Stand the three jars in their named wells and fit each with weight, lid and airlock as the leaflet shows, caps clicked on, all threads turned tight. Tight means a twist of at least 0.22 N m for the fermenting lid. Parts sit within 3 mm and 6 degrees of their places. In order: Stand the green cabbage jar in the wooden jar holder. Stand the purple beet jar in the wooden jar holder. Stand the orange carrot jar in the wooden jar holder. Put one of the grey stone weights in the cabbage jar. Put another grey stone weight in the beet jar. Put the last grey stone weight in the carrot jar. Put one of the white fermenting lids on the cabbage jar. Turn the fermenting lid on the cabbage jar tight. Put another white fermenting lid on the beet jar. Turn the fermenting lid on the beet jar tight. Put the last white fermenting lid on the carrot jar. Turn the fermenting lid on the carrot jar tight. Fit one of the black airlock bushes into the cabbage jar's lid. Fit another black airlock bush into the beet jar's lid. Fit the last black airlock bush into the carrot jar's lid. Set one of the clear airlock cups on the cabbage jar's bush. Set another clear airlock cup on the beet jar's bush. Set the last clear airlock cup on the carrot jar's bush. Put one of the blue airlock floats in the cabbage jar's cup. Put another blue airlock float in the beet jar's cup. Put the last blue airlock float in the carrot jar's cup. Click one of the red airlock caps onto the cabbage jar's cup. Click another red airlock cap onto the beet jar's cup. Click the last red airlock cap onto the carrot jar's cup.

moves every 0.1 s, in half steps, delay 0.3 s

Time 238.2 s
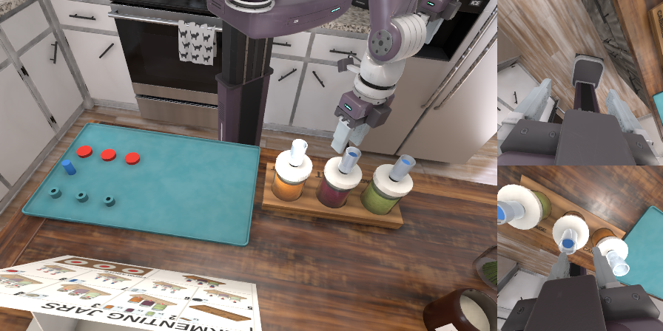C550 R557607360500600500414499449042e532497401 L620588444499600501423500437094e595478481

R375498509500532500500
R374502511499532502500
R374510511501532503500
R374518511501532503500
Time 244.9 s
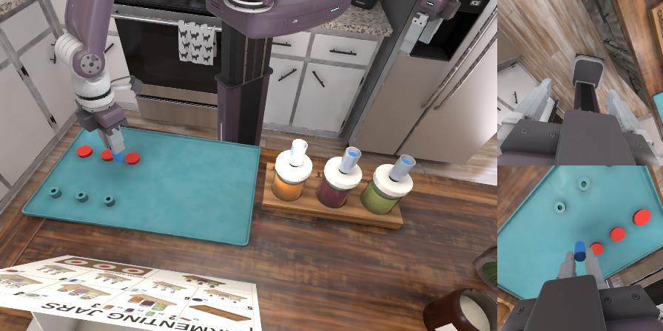C550 R429628370499600499418499557020e456516401 L620588444500600501423500437094e596478480

R626456494499468497500
R628456495501468496500
R628456495502466497500e577454500 Le499500502
R626456496501466498500
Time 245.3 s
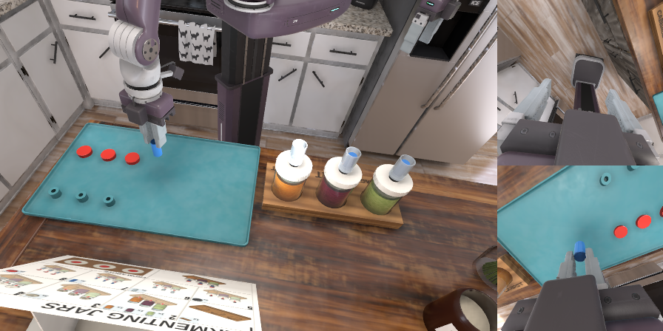C550 R455619368498600500407499536020e472503400 L620588443500600501423500437094e596478480

R626456494501468498500
R626456494499468497500
R628456495499468497500
R628456495501468496500
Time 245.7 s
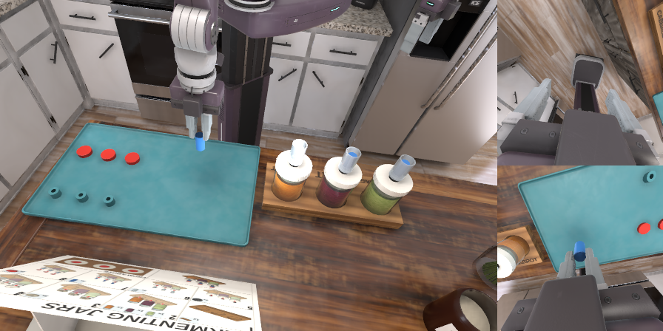C550 R481611366499600500401499513020e488494400 L620588443500600501423500437094e595478480

R626456494502468497500
R618460495501468498500
R608466496501472498500
R590480497499476497500
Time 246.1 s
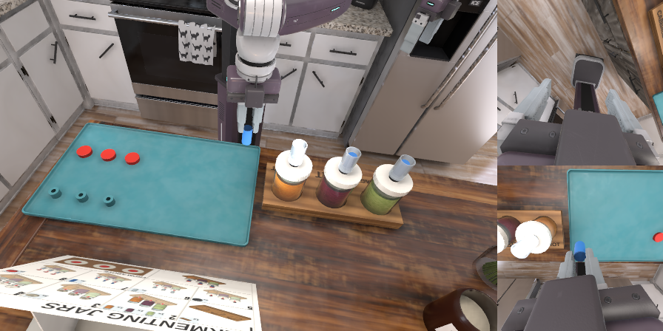C550 R507602365499600500400499490020e504487404 L620588443500600501423500437094e595478480

R574494496499480497500
R553508499501486498500
R536514500501492498500
R519512500499496497500
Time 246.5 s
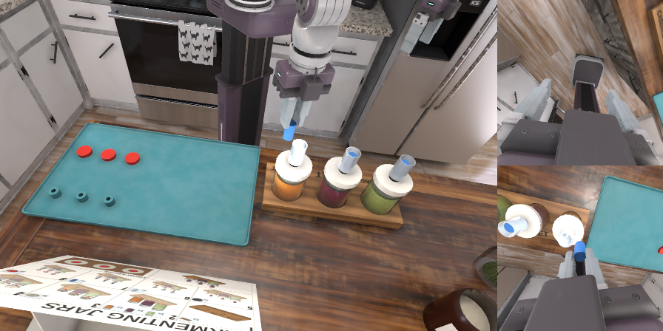C550 R528597364499600500404499471020e515485407 L620588444500600501423500437094e595478481

R507508500
hold
R499500502
hold
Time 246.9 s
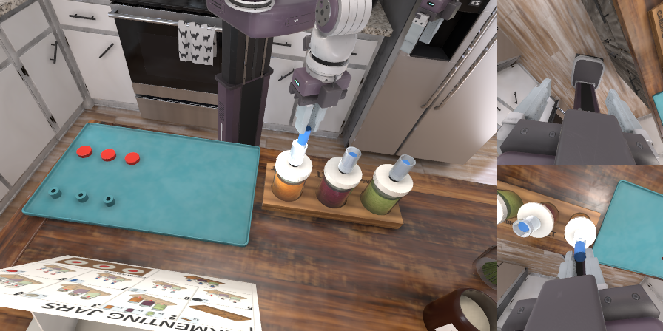C550 R534599363500600500406500466020e519488405 L620588443500600501423500437094e595478481

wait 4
R498498503
hold
R498498503
hold
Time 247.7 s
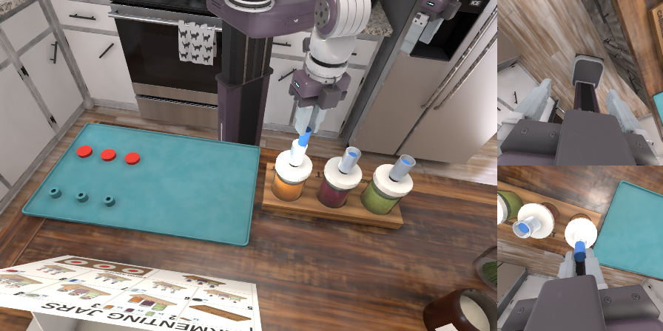C550 R534600363500600500406500466020e519488405 L620588443500600501423500437094e595478481

hold
R498508503
R497516505
R498522503
R499526502
R499526502
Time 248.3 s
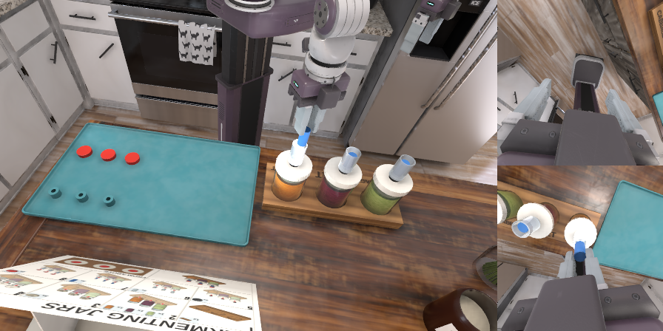C550 R534600363500600500406500466020e519489404 L620588443500600501423500437094e595478481

R501526503
R499524504
R499520504
R498512503
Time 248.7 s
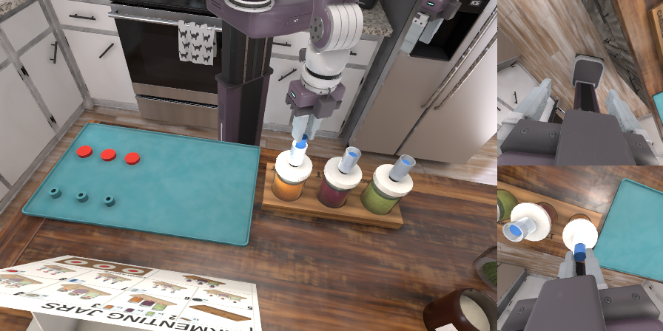C550 R534606363500600500406500466020e520492402 L620588443500600501423500437094e595478481

hold
hold
hold
R501498503500500500510
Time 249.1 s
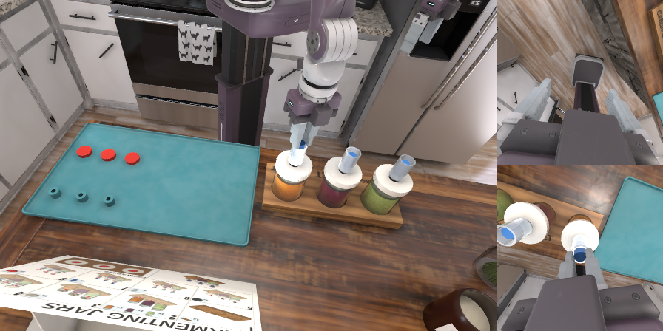C550 R534610363500600500406500466020e521495399 L620588443500600501423500437094e595478481

R501498503500500500508
hold
hold
R499496502
R499492502
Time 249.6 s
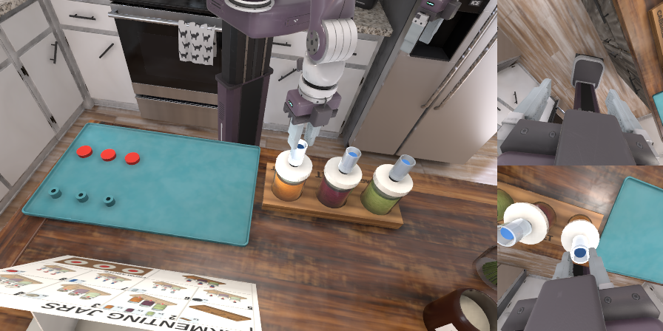C550 R534611363500600500406500466028e521495399 L620588444500600501423500437094e595478481

R491486503500502500530
R478480507500506500500
R462478511500512500500
R445478514500518500500
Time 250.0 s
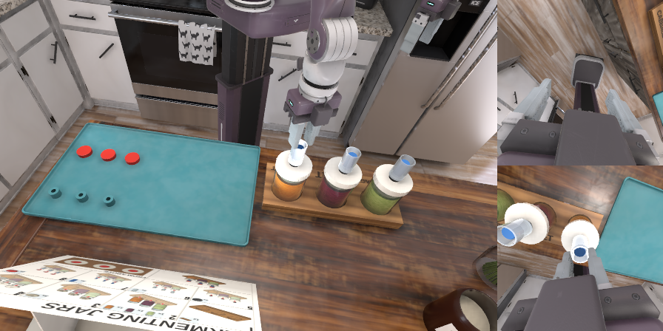C550 R534610363500600500406500466028e521494400 L620588443500600501423500437094e595478481

R426486519500524500500
R408500521500528500500
R392516523501534503500
R383534526501538503500
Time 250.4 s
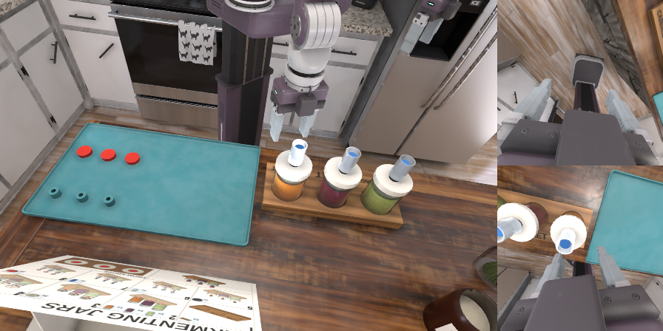C550 R525606365501600500403501476058e516490402 L620588444499600501423500437094e595478481

R376546529501540503500
R375550531499540502500
R376550529499540502500
R374552528499540502500
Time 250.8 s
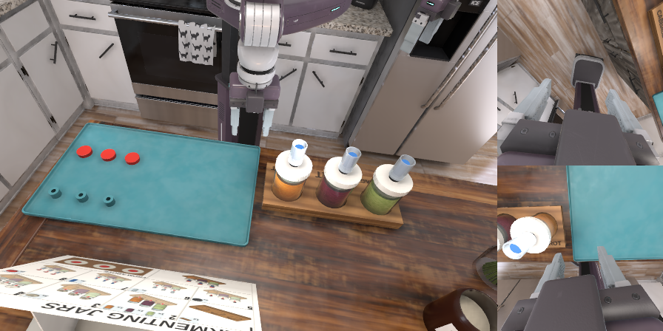C550 R503610370501600500400501501058e504490402 L620588444499600501423500437094e595478481

R373552530501540503500
R375552531501540503500
R375552531501540503500
R375552531501540503500
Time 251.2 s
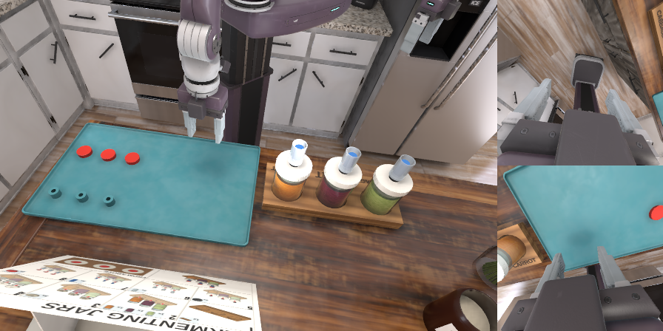C550 R477621375501600500404501529058e487497399 L620588443499600501423500437094e596478481

R379552528499538504500
R384550527499536504500
R400550525501532503500
R416552522501528503500
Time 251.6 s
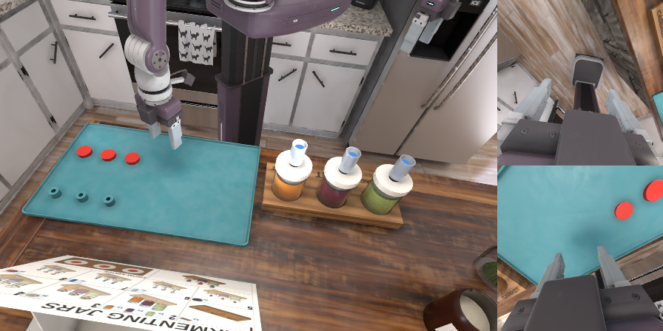C550 R451632381502600500417501555058e467508400 L620588443500600501423500437094e596478481

R434552517501522503500
R452548512498514503500
R471540508498508503500
R487526506
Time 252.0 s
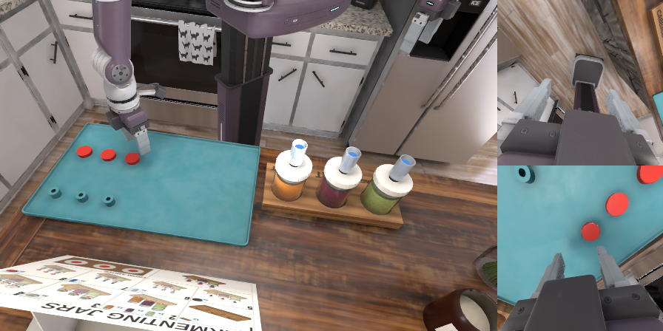C550 R432644385501600500431501572058e453520404 L619588444500600501423500437094e596478481

R496514502
hold
hold
hold
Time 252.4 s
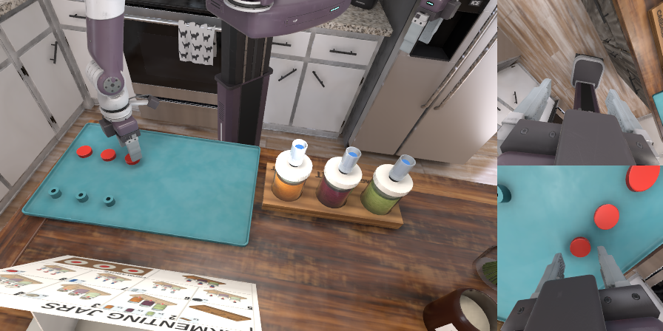C550 R426651387500600500435500576058e448529405 L619588444500600501423500437094e596478481

R502498501500502500500
R501500503
R499512502500500500500
R496524502
R499530502
